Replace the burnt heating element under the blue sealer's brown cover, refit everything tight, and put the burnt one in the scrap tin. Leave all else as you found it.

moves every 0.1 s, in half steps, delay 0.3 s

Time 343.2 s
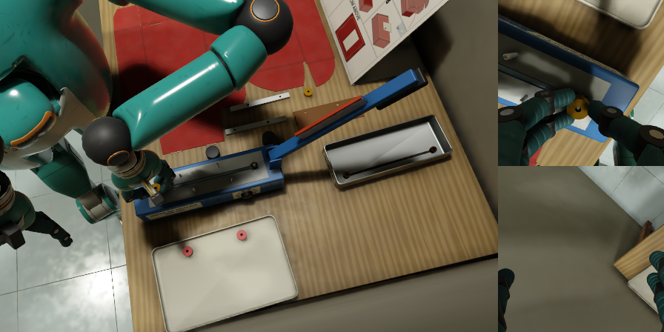C569 R410635264476587458552548570126t500425646i512574647m488574647e361575249 L442684308500600500409500459010t500514644i512486646m488487646e500620356

L500498502500610500500
L500498502500608500500
L500500502500608500500
L500500500500608500500e500484498
L500500500500606500500
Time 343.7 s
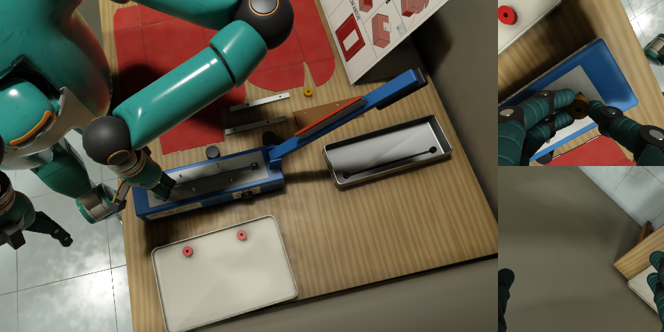C569 R410635264476587458552548570126t500425646i512574647m488574647e361575249 L443684309500600500417500556010t500514644i512486646m488487646e501617356

L500498500500580500500i500512495m500511496
L498500500500482500500
L498500498500454500500
hold
hold
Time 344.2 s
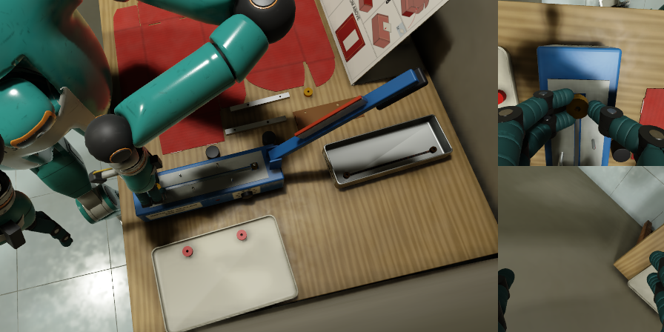C569 R410635264476587458552548570126t500425646i512574647m488574647e361575249 L443684309500600500484500599010t500514644i512485646m488488646e501614356

hold
Lt500489496i500509497m500508497
Lt500496499i500503499m500503499
Lt500501500i500499500m500499500
Lt500502500i500498500m500498500
Lt500503500i500497500m500497500
Lt500503500i500496500m500496500
hold
Li500499500
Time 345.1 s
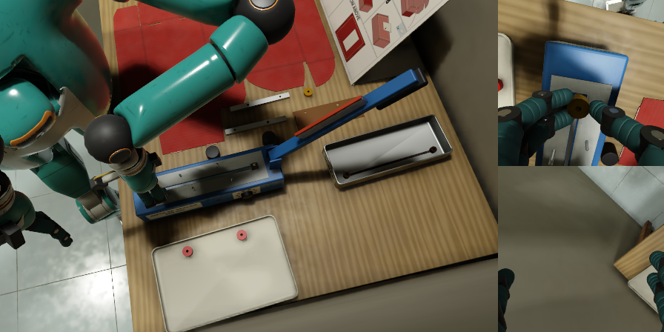C569 R410635264476587458552548570126t500425646i512574647m488574647e361575249 L443684309500600500464500593015t500517645i512484646m488485646e501615356

Lt500502500m500497500
Lt500502500i500499500
Lt500502500
Lt500502500
Lm500499500
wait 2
L498500500
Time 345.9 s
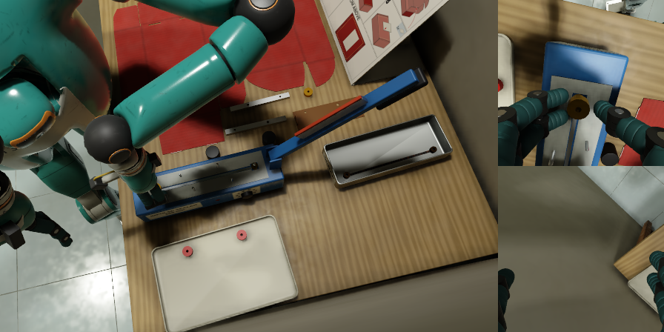C569 R410635264476587458552548570126t500425646i512574647m488574647e361575249 L443684309500600500464500593025t500522645i512480646m488480646e501615356

L498498500500494500500
L498498500500458500500
L498500498500418500500
L498500498500398500500
L498500498500394500500e500506500
L498500498498394500500
L500500498498396500500
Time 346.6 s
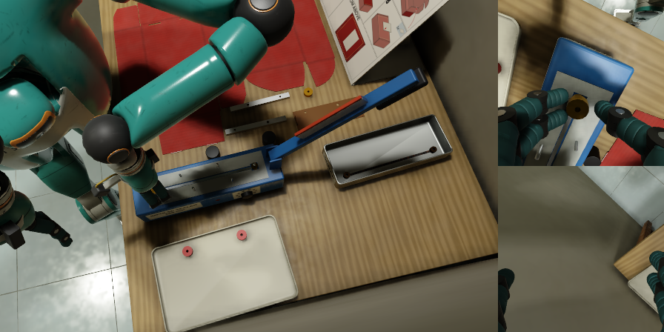C569 R410635264476587458552548570126t500425646i512574647m488574647e361575249 L442684309500600500430500572025t500522645i512480646m488479646e501617355

L500502500500396500500
L500500498500400500500
L500500498500424500500
L500500498498450500500
L500500500498462500500
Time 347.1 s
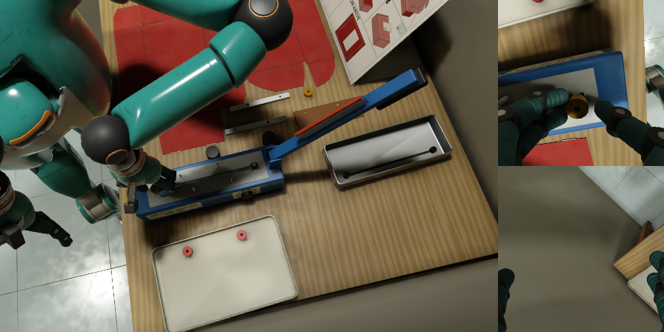C569 R410635264476587458552548570126t500425646i512574647m488574647e361575249 L442684309500600500401500483025t500522645i512480646m488479646e500620355

L500500500500466500500
L502500500500466500500e502496500
L502500500500462502500
L502500500500438502500
L502500498500412500500
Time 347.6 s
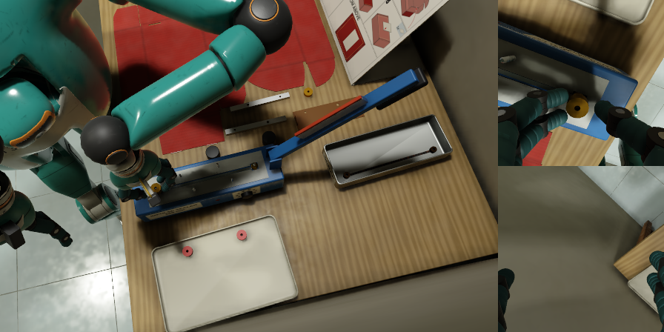C569 R410635264476587458552548570126t500425646i512574647m488574647e361575249 L442684308501600500419500442025t500522645i512480646m488479646e500621356

L502500498500398500500
L502500498500396500500
L502500500500396500500
L502500502500400500500
L500500500498424500500
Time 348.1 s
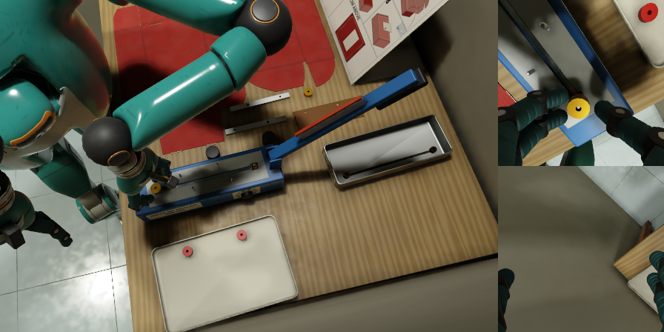C569 R410635264476587458552548570126t500425646i512574647m488574647e361575249 L443684308500600500468500405025t500522645i512480646m488479646e500623356

L500500500500450500500e500500502
L502500500500462500500
L502500500500466500500
L500502502500466500500
L500500500500462500500
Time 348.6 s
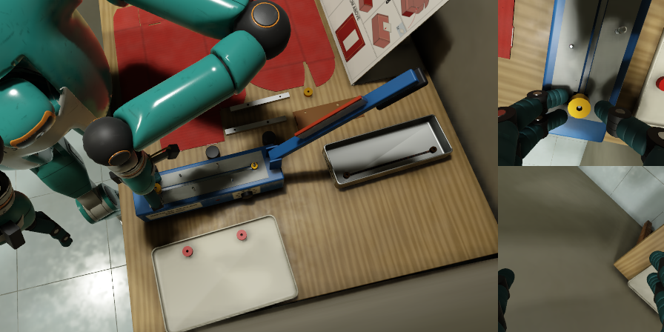C569 R410635264476587458552548570126t500425646i512574647m488574647e361575249 L443684308500600500547500412025t500522645i512480646m488479646e500625357

L502500500500438500500
L502500502498412500500
L500500502498398500500
L500500502500396502500t500498500i500501500m500502500e500510504
L500500502500396502500t500496499i500502500m500503499
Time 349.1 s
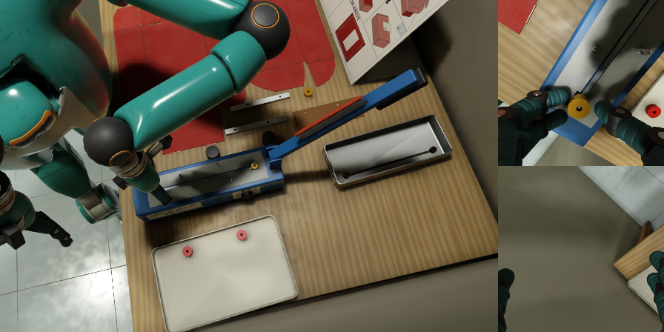C569 R410635264476587458552548570126t500425646i512574647m488574647e361575249 L443684308500600500581500442025t500522645i512480646m488479646e500628358

L500500502500402500500t500498500m500501500
L498500502500438500500t500495498i500504499m500504499
L500500502500478500500t500501501i500499501m500499501
Lt500495499i500504499m500504499
L500500500t500499502i500502501m500502501
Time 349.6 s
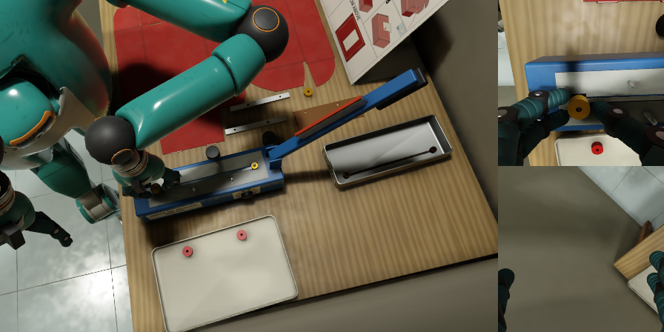C569 R410635264476587458552548570126t500425646i512574647m488574647e361575249 L444684309500600500597500523021t500519645i512481646m488481646e499631358

Lt500497501i500504501m500504501
Lt500502501i500503501m500499501
Li500505500m500498500
Lt500498499i500501499m500502499
Lt500492497i500505498m500507498
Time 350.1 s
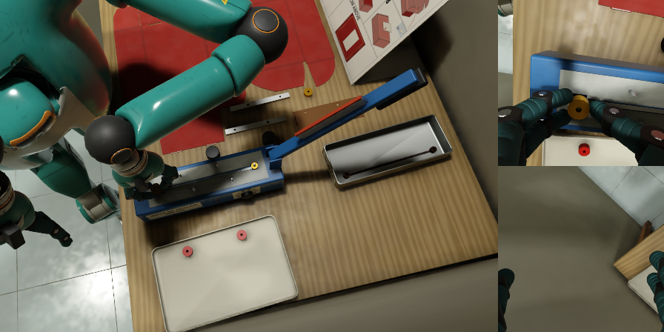C569 R410635264476587458552548570126t500425646i512574647m488574647e361575249 L444684309500600500595500532015t500516646i512485647m488484647e499631358

Lt500487495i500509496m500511496
Lm500510497
Lt500488496i500509497
Lm500509497
Lt500488495i500510496
Lm500510497
Lt500487495
L500500500500506500500t500487494m500511496
L500500498500544500500i500511496
L500500498500586500500t500486494
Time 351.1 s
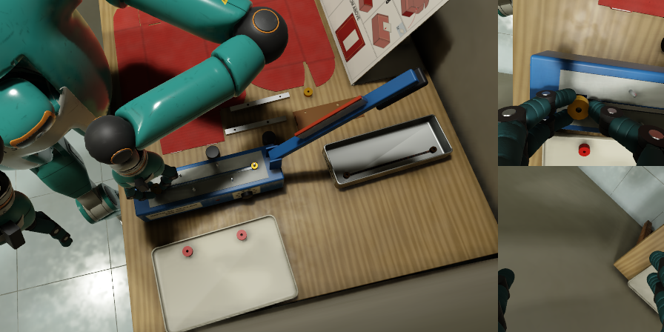C569 R410635264476587458552548570126t500425646i512574647m488574647e361575249 L444684309500600500595500532011t500514645i512487646m488486646e499631358

L500500498500606500500t500484493i500513495m500511495
L498500498500604500500i500514494
L498500500500578500500
L500500500500552498500i500515494m500508497
L500498502500540498500
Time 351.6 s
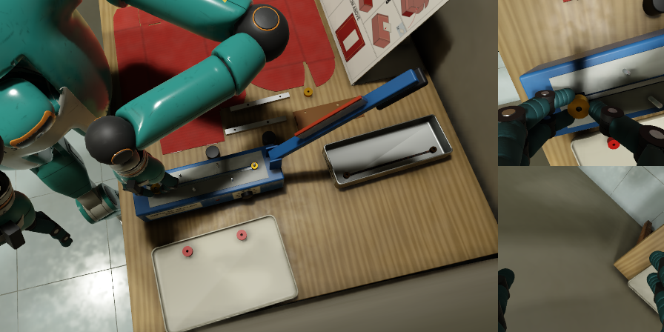C569 R410635264476587458552548570126t500425646i512574647m488574647e361575249 L444684308500600500596500472010t500514645i512486647m488488646e500629358

L500500500500496500500
hold
L500500502
hold
hold
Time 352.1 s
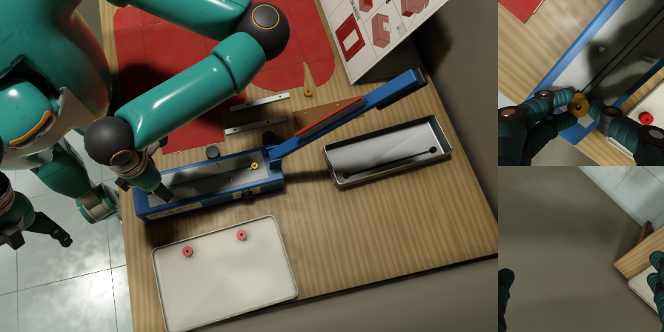C569 R410635264476587458552548570126t500425646i512574647m488574647e361575249 L443684308500600500583500444010t500514645i512485647m488490645e500628358

Lt500486494i500514494m500505498
Lt500494498i500506498m500502499
Lt500501500i500499500m500499500
Lt500502500i500498500m500498500
Lt500503500i500497500m500497500
Lt500503500i500496500m500496500
Lt500504500i500496500m500494501
Lm500493501
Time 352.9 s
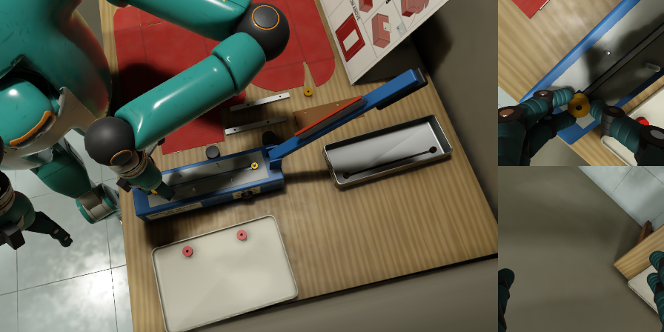C569 R410635264476587458552548570126t500425646i512574647m488574647e361575249 L443684308500600500585500447014t500517646i512484647m488488645e500629358

Lm500495501
Lm500498501
Li500500499
hold
hold
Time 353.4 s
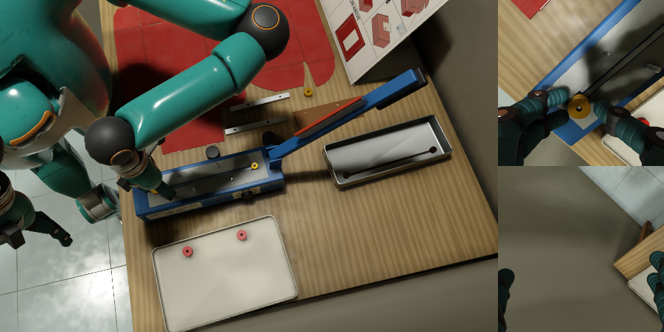C569 R410635264476587458552548570126t500425646i512574647m488574647e361575249 L443684308500600500585500447025t500521646i512480647m488480647e500629358

L502484502t500504500i500496500m500496500
L506468506
L525466519
L544474536
L561486551
L569496559500502500500
L575500562
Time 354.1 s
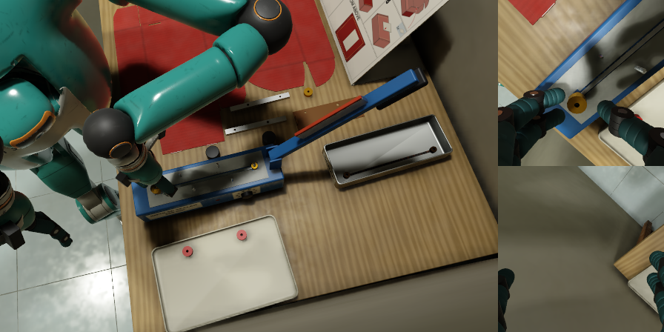C569 R410635264476587458552548570126t500425646i512574647m488574647e361575249 L447678311500600499585500447032t500525646i512476646m488476647e503624364

L579500564
L581500566
L581500566e483438609
L581500566
L579500566
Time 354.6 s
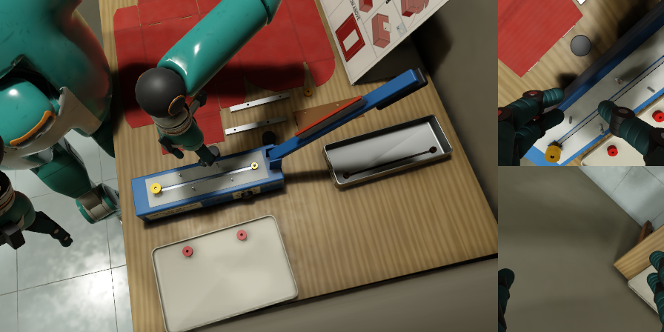C569 R410635264476587458552548570126t500425646i512574647m488574647e361575249 L465677325500600499584500446032t500525646i512476646m488476647e506616388

L579502566
L581500564
L581500566
L579500566
L581500566
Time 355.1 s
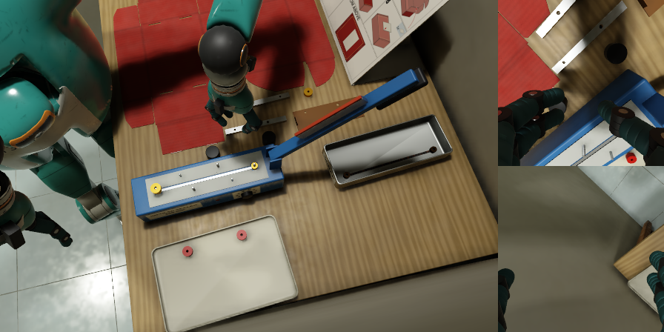C569 R410635264476587458552548570126t500425646i512574647m488574647e361575249 L489677345500600499584500446032t500525646i512476646m488476647e497596418

L581500566500502500500
L581500566
L579502564
L571518559
L561538549
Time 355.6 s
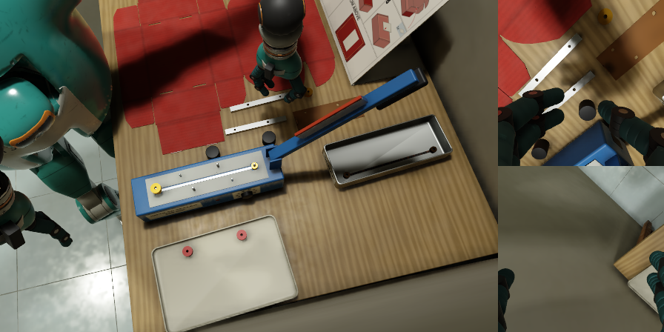C569 R410635264476587458552548570126t500425646i512574647m488574647e361575249 L509677361499600499584500446032t500525646i512476646m488476647e490586426

L538556530
L517564513
L506560502
L502550500
L500536500
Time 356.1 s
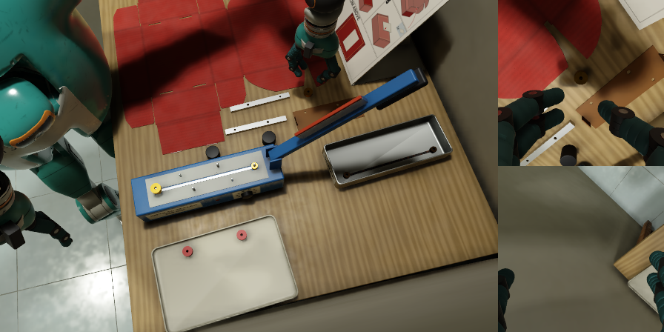C569 R410635264476587458552548570126t500425646i512574647m488574647e361575249 L527685375499600499584500446032t500525646i512476646m488476647e489587426

L498526500
L500514500
L500504498
hold
hold
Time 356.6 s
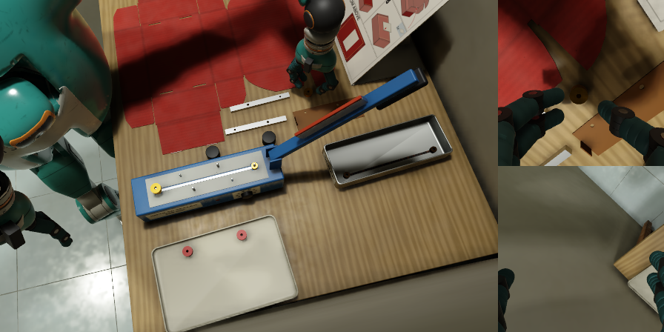C569 R410635264476587458552548570126t500425646i512574647m488574647e361575249 L527697375499600499584500446032t500525646i512476646m488476647e493593424

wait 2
L500514502t500497499i500501500m500503499
L500528504t500493498i500505499m500506498
L500530502t500497499i500502499m500503499
L500524502t500494499i500505499m500505499
L500514500t500502501i500499501m500498501
